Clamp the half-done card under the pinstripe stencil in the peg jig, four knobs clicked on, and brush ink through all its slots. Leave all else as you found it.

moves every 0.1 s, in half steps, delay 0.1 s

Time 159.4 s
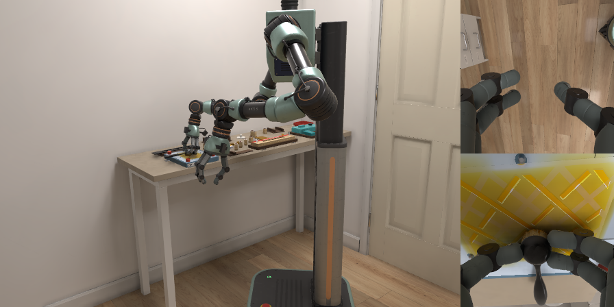C514 R442620736478596483558499419021t500479629i512517630m488516630e533558731 L479600573473596489583529548035t500527646i512474647m488475646e559530533

R461502554
R459502521
R463502486
R496502462
R531502455
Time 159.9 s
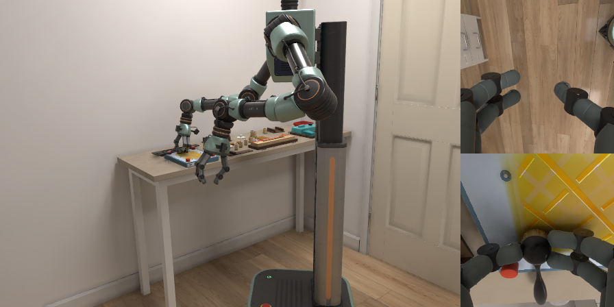C514 R431620744478596483558499419021t500479629i512517630m488516630e520551735 L479600573473596489583529548035t500527646i512474647m488475646e559530533

R548502452
R548502452
R542502449
R535502445
R534502443
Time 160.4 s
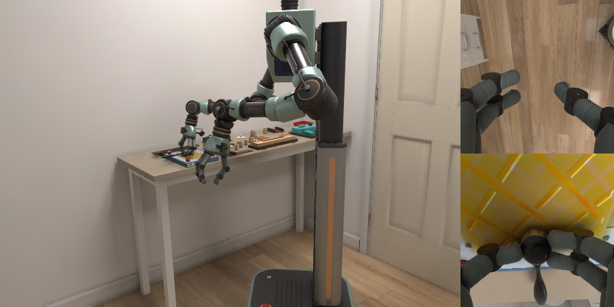C514 R441620731477596483558500419020t500479629i512517630m488516630e532558727 L480599573473596489583529548035t500527646i512474647m488475646e559530533

R535502450
R542502480
R551502517
R555502535
R554502539
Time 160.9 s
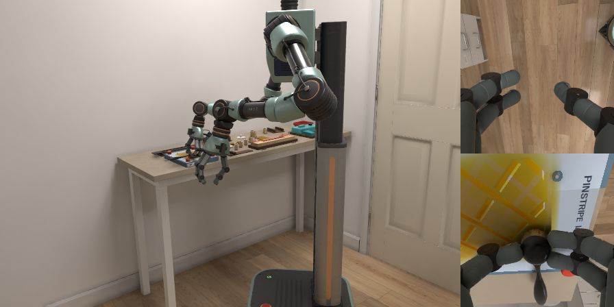C514 R451620724477596484558500419020t500479629i512517630m488516630e543562722 L479600573473596490583529548035t500527646i512474647m488475646e559530533

R554502539
R547502538
R516502541
R479502544
R461502548
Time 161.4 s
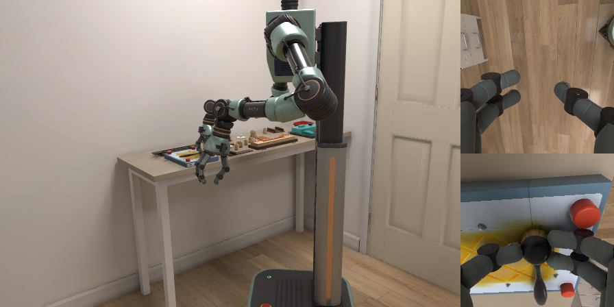C514 R461620734477596483558500419020t500479629i512517630m488516630e552563732 L480600573473596489583529548035t500527646i512474647m488475646e559530533

R456502550
R462502553
R469502557
R473502558
R472502554
